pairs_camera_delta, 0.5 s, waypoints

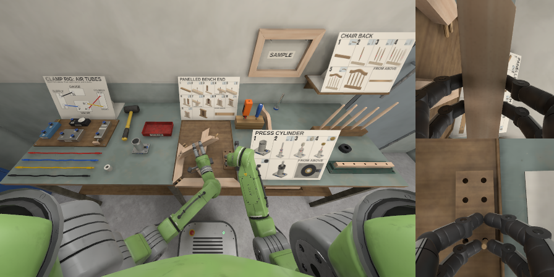R 140 126 787, 0 21 98, 100 1 0, 0, tips 19 -8 146, 18 7 145, -18 9 146, -18 -11 146. L -56 47 791, -30 -71 64, -18 -62 -77, 37, tips 18 25 146, 18 -27 146, -18 -28 146, -18 25 145. Base. Head 0 54. Camera 779, 0 -59 -81

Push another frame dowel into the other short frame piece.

R: position x=-28 y=-101 z=-11 rotation rx=-13.2 ry=-1.3 rz=+20.3 grip=+4 thumb thumb_x=+0 thumb_y=-2 thumb_z=+1 index index_x=+0 index_y=+3 index_z=+2 middle middle_x=+0 middle_y=+1 middle_z=+1 ring ring_x=+0 ring_y=+1 ring_z=+0 | L: position x=+0 y=+0 z=-1 rotation rx=-0.3 ry=+0.1 rz=-0.1 grip=-14 thumb thumb_x=+0 thumb_y=-35 thumb_z=-17 index index_x=+0 index_y=+50 index_z=-28 middle middle_x=+1 middle_y=+51 middle_z=-29 ring ring_x=+0 ring_y=-47 ring_z=-27 | base forward=+0 left=+0 turn_left=+0.0 | head pan=+0.1 tilt=+0.0
